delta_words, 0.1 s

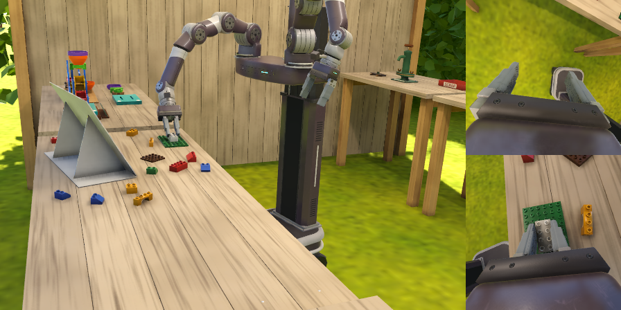R -234 504 1940, 22 72 -66, -95 -1 -33, 30. L 289 300 1694, -38 92 -9, -47 -10 88, 94. Base. Camera 543, 1 29 96, 100 -3 0

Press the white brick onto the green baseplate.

R right 1 close 10 L right 0 tipaway 0 B500500500
